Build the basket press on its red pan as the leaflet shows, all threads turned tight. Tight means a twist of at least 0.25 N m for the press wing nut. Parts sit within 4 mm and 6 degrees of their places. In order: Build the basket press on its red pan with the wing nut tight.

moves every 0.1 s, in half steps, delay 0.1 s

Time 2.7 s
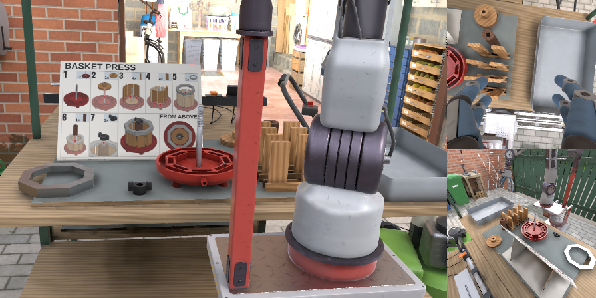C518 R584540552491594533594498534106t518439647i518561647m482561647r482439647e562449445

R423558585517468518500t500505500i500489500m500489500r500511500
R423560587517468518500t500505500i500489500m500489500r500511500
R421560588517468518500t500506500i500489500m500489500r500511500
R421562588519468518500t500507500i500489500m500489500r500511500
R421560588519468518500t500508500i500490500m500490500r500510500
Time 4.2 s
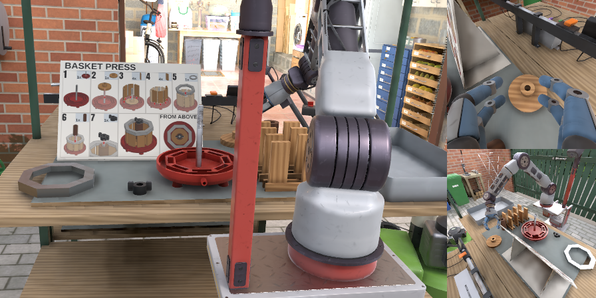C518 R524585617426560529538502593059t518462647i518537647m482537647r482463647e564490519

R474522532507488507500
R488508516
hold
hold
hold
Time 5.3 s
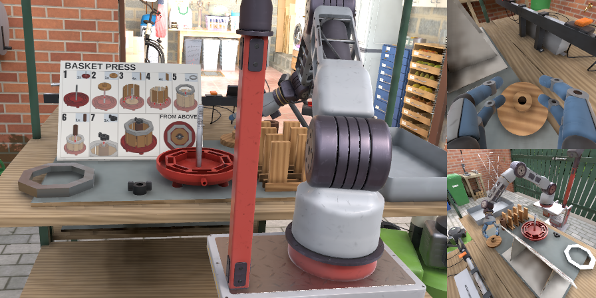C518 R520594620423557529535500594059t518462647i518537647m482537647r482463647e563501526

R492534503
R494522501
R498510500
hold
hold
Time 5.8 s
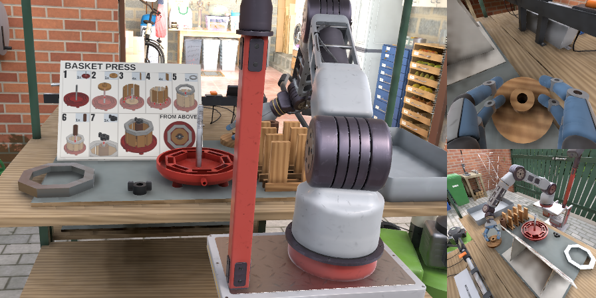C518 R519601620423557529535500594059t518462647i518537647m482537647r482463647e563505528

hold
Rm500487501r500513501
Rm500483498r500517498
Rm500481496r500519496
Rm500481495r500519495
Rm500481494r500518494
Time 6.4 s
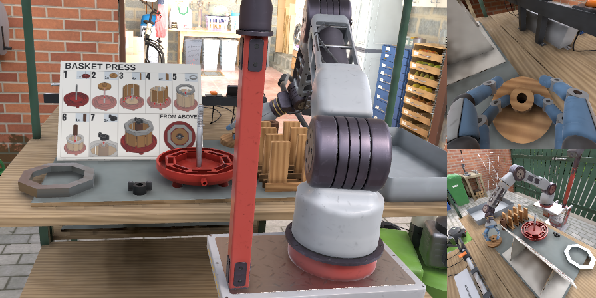C518 R519601620423557529535500594059t518462647i518537647m482526646r482474646e563505528

Rr500518494
Rr500518494
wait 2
R500492500
R500484498
R497468490
R491454477502498500500
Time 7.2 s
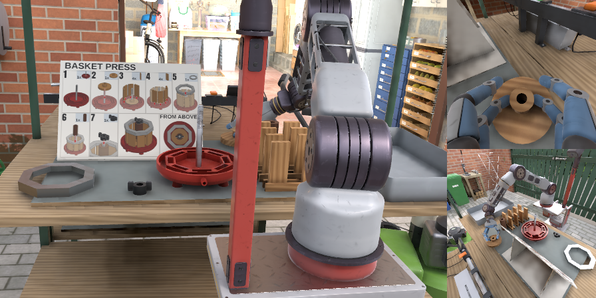C518 R518596619423557529535500594059t518462647i518537647m482526646r482474646e563502527

R484434460502496500500
R480424444500494500500
R476416429498494500500
R473416421498492500500
R470414417500492500500
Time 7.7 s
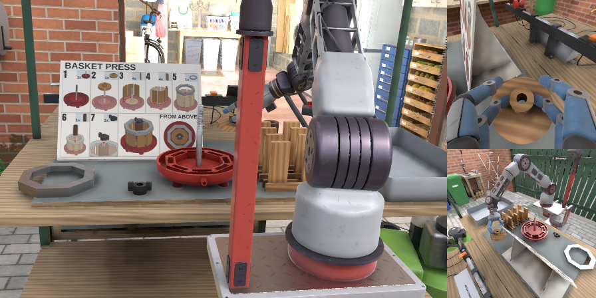C518 R513579605422557526531500595059t518462647i518537647m482526646r482474646e560484514

R470416417500492500500
R470416417500492500500
R470418417498492500500
R468424414500492500500
R467434408500492500500
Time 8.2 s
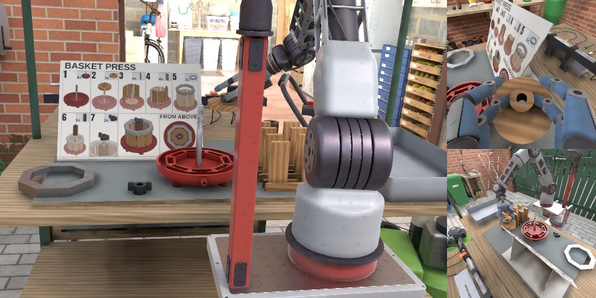C518 R505557582420557521525499597059t518462647i518537647m482526646r482474646e557466493

R466450402500492500500
R463462396498492500500
R461472392498492500500
R461478390500492500500
R463484392500492500500
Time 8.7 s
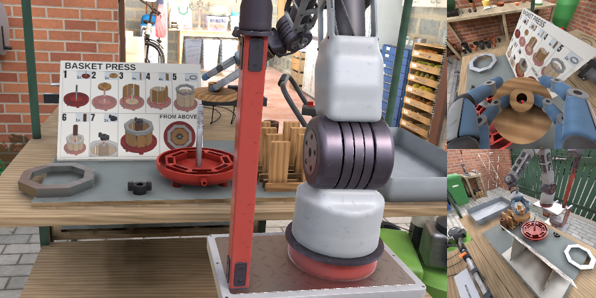C518 R495548555419557516519499598059t518462647i518538647m482526646r482474646e554456472

R466486400500492500500
R473494419498492500500
R480500442
R487506467
R494506485
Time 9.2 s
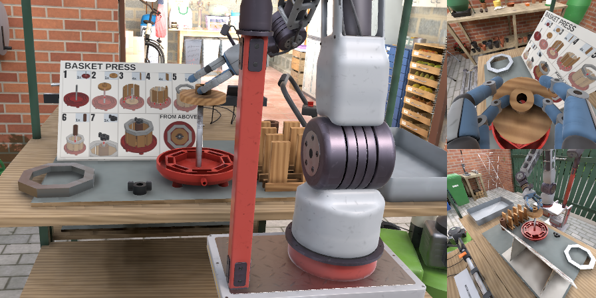C518 R490548539419557512515500599059t518462647i518538647m482526646r482474646e554452458

R497506496500498500500
R500502500
hold
hold
hold
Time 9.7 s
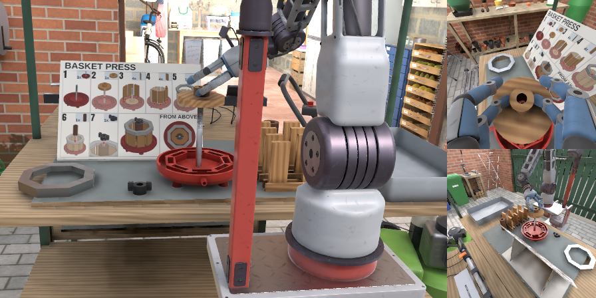C518 R490548539419557512514500599059t518462647i518538647m482526646r482474646e554452459

R500502500500500498500
R498506500
R498512502
R498518502
R498528500
R498538500
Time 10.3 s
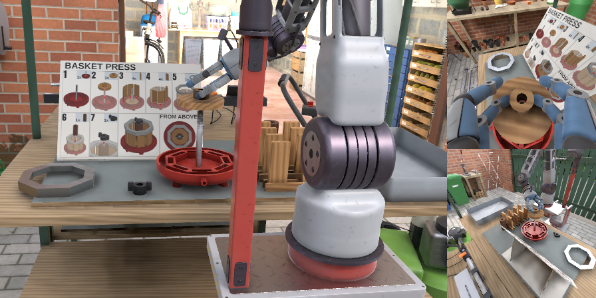C518 R489552539419558512514500599059t518462647i518538647m482526646r482474646e553452462

R500556500
R502572500
R500586500
R500590500
R500592500
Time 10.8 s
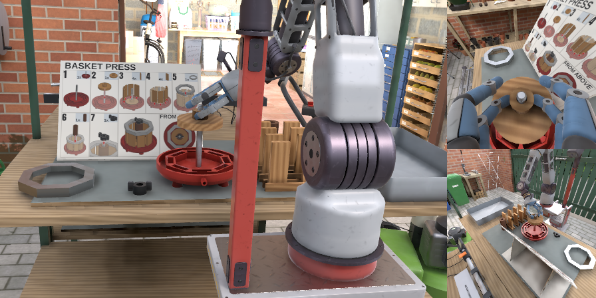C518 R489570539419557512514500599059t518462647i518538647m482526646r482474646e550458476

R502590500
R500582500
R500568500
R500550500
R500534500
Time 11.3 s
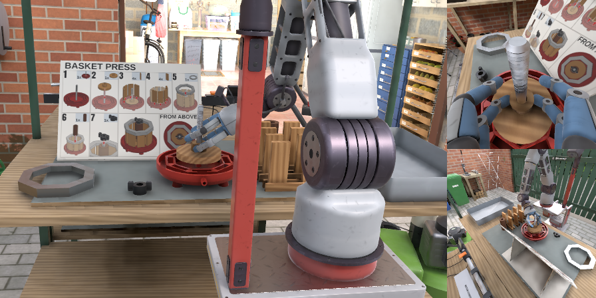C518 R489589539419558512514500599059t518462647i518538647m482526646r482474646e547467492

R500520500
R500512500
hold
hold
hold
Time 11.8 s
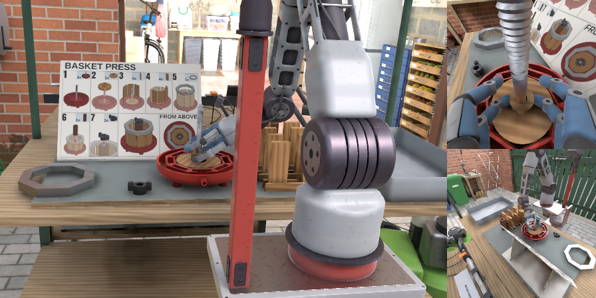C518 R489593539419558512514500599059t518462647i518537647m482526646r482474646e547468495

R500500500t500504500i500497500m500501501r500499501
Rt500502500m500498500r500501500
Rt500505499i500492499m500492498r500507498
R502500500t500503500i500497500m500507500r500493500
R508494499t500502500m500509500r500491500
R516484498m500509500r500491500
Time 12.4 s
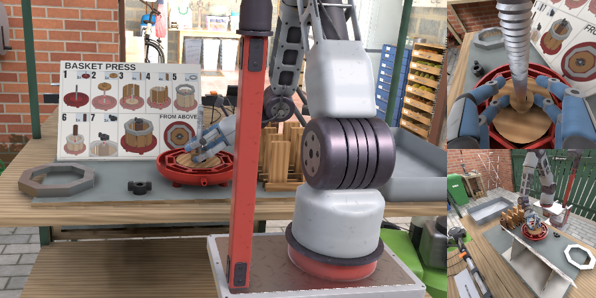C518 R490592539419558512514500599049t518467646i518533646m482533647r482467646e547468495

R528470496502498498500m500503500r500497500
R538462497506494497500
R548454499515484494500m500498500r500502500
R551454505525472491500
R552454511538456485500
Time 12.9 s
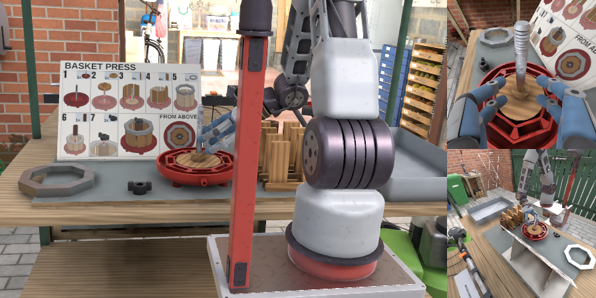C518 R500583539420560509504490599050t518467646i518533647m482534647r482466646e553462486

R549458516550444479500
R549460517555436474500
R547460518555432472500
R545462518552430471500
R543462516552430469500
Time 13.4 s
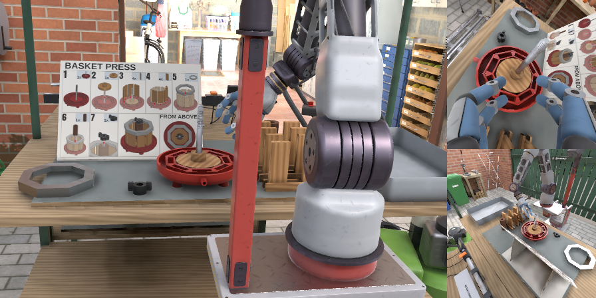C518 R512573543433574498448454572050t518467646i518533647m482533647r482467646e556458477

R543462516550428467500
R545462516548428467500
R545464518544426466500
R545466516539426462500
R543472516535424461500
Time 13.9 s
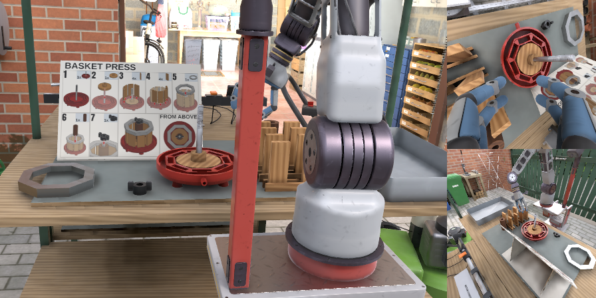C518 R524564547459591497409459505050t518467646i518533647m482533647r482467646e555455469

R545482516529422460500
R549496519520422457500
R551506519514422456500
R551516519508420455500
R551522519504420453500
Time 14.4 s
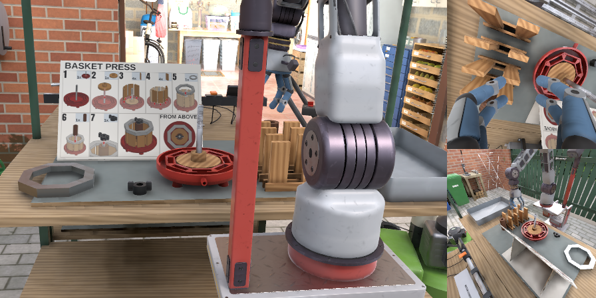C518 R539564552501600498426499432050t518467646i518533647m482533647r482467646e552455470

R551524521499420452500
R553524519493420452500
R553524519488422453500
R551524517484424454500
R547522516484432456500
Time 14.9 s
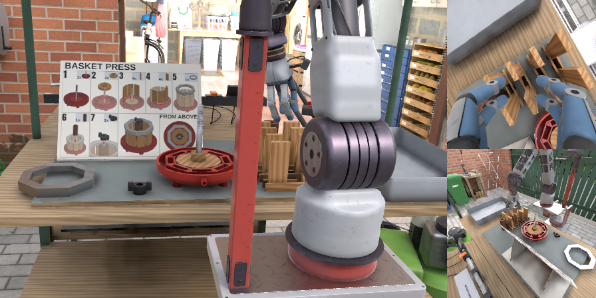C518 R553569557539592504489509401050t518467646i518533647m482533647r482467646e548458477

R540520513485442462500
R529514508488458471500
R519508505491474481500
R510504501495488491500
hold
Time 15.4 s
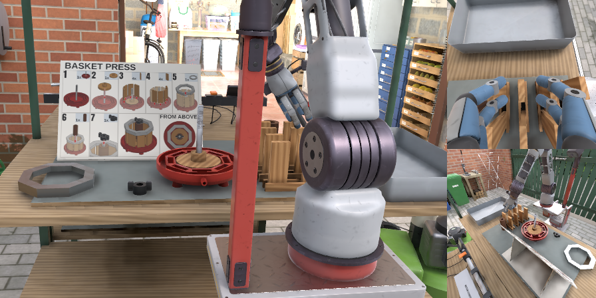C518 R559572559553584509517500401050t518467646i518533647m482533647r482467646e545460480

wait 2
R500502500t500501500i500498500m500498500r500501500
R500506502t500505500i500495500m500495500r500505500
R500512502
R500518500t500505500i500495500m500495500r500505500
R500524500t500505500i500495500m500495500r500505500
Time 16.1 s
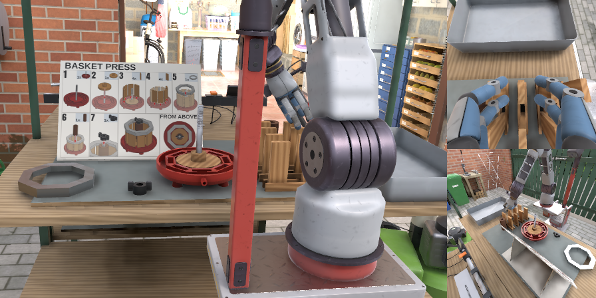C518 R559574559553584509517499401040t518472646i518528647m482529647r482471646e545461482

R500528500t500505500i500495500m500495500r500504500
R500528500t500505500i500495500m500495500r500504500
R498528500t500505500i500495500m500495500r500504500
R498524502t500504500i500495500m500495500r500504500
R500522502502500500500t500505500i500495500m500495500r500504500
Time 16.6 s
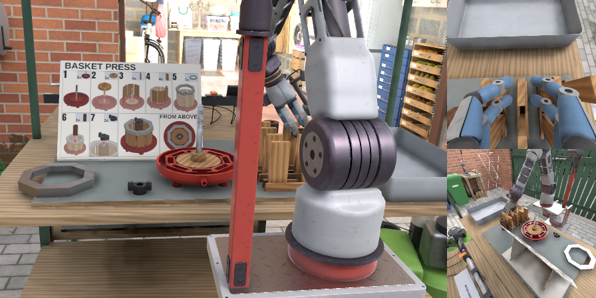C518 R559581559553584509517499401025t518480646i518521647m482521647r482477646e544463486

R502514500t500504500i500495500m500495500r500504500
R500510500t500504500i500495500m500495500r500504500
Rt500504500i500495500m500495500r500504500
Rt500504500i500495500m500495500r500504500
Rt500504500i500495500m500495500r500504500
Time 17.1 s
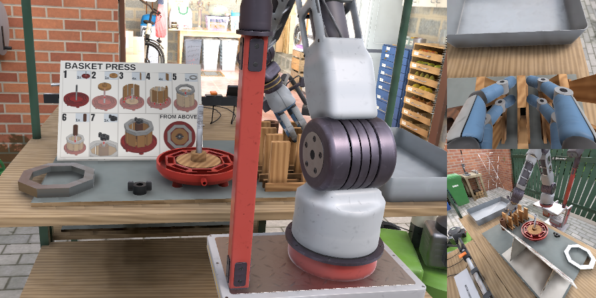C518 R559583559554584509517500401013t518485646i518515647m482515647r482483646e543464487

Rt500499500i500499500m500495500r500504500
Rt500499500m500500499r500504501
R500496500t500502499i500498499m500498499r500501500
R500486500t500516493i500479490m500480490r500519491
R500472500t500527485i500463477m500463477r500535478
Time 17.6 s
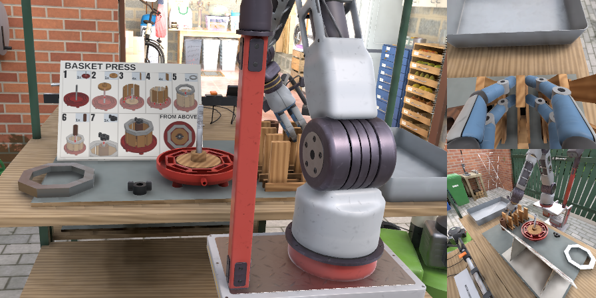C518 R559583559554584509517500401011t518486647i518513647m482513647r482486647e544463486

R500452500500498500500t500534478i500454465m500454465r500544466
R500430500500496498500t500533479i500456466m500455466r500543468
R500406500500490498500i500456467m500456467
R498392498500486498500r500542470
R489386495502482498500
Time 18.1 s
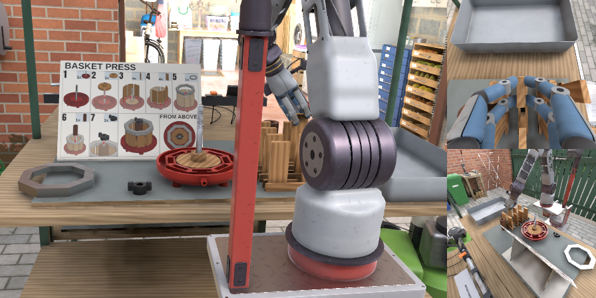C518 R559563559554583513523500403000t519492644i518507645m482510646r482488645e547457475

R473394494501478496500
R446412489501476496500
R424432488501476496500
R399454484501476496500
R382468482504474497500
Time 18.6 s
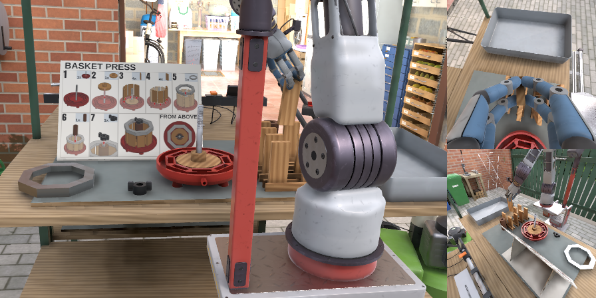C518 R544542557553581525542500409000t519492644i518507645m482510646r482488645e546453461

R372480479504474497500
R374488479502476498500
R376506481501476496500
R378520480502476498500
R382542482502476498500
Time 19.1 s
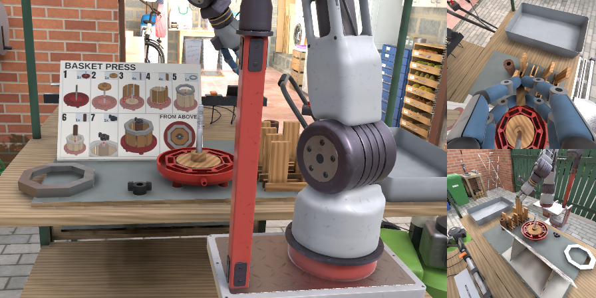C518 R515540553549579537559501419000t519492644i518507645m482510646r482488645e537454460

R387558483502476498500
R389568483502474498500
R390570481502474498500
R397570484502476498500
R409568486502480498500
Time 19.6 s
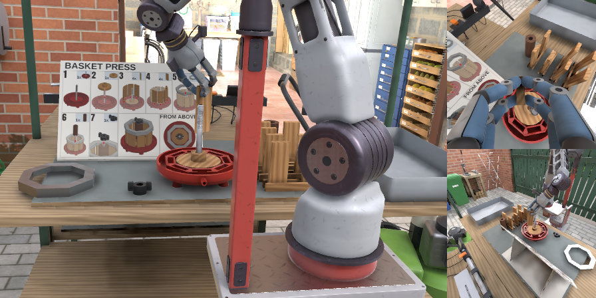C518 R484557548541577549576500435000t519492644i518507645m482510646r482488645e521460465

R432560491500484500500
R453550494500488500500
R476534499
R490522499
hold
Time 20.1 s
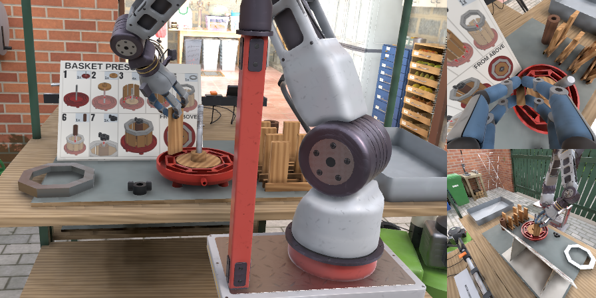C518 R473568547538576552581500442000t519492644i518507645m482510646r482488645e512465468

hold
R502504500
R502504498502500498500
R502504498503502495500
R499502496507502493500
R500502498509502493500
